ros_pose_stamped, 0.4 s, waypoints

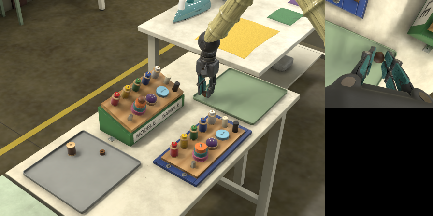R 589 -660 52, 0 0 -100, 90 -43 0, 27. Base. Camera 578 1019 1204, 9 -80 -60, -99 -11 0
pose: {position: {x: 0.5889, y: -0.6603, z: 0.0525}, orientation: {x: -0.844, y: -0.536, z: 0.000, w: 0.002}}
gripper: {position: 0.0269}
base: {forward: 0.0000, left: 0.0000, turn_left: 0.000}

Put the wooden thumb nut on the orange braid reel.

pose: {position: {x: 0.5894, y: -0.6031, z: 0.1104}, orientation: {x: -0.771, y: -0.637, z: 0.002, w: 0.002}}
gripper: {position: 0.0000}
base: {forward: -0.0001, left: 0.0000, turn_left: 0.000}
